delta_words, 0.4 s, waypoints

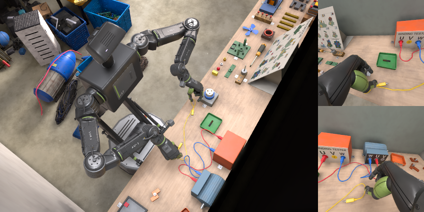R -41 1369 486, 29 92 24, 51 7 -86, 11, tips 15 28 124, 15 65 125, 6 44 74, -10 40 66, -21 39 60. L 64 1371 786, -9 93 -36, -100 -10 0, 11, tips 15 -29 125, 15 -66 125, 6 -43 74, -10 -40 66, -21 -39 60. Base. Camera 1492, -9 87 48, 99 10 0

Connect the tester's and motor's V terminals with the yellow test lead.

R left 19 down 57 away 40 tipaway 2 ccw 27 tipright 6 close 1t500500500i500501500m500499500r500500500l499500499 L left 12 down 50 away 17 tipaway 1 cw 10 tipright 5 close 1t500501499i500500500m500500500r500500500l499500499 B500500500
